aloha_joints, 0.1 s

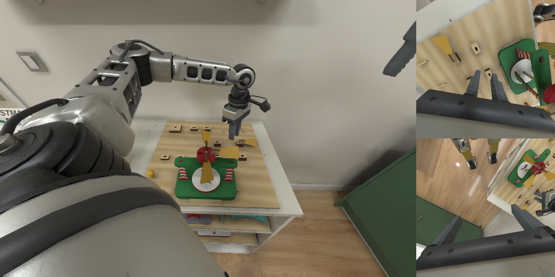R joints 147 14 -105 83 -36 98 -114, 341 -21 462, 0 0 -100, 0 100 0, 110. L joints 102 57 -108 97 -80 82 -45, 450 283 154, -5 -6 -100, -99 -10 6, 24. Torso joints 437. Base. Head 46 42. Camera 98 60 497, 52 54 -67, 72 -69 0
[1.777, 0.987, -1.877, 1.697, -1.397, 1.430, -0.794, 0.22, 2.559, 0.242, -1.829, 1.457, -0.631, 1.715, -1.987, 1.00, 0.437, 0.000, 0.000, 0.000, 0.804, 0.732]

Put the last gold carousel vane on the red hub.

[1.692, 0.886, -1.889, 1.495, -1.432, 1.337, -0.573, 0.22, 2.559, 0.242, -1.830, 1.457, -0.631, 1.715, -1.987, 1.00, 0.437, 0.000, 0.000, 0.000, 0.803, 0.731]
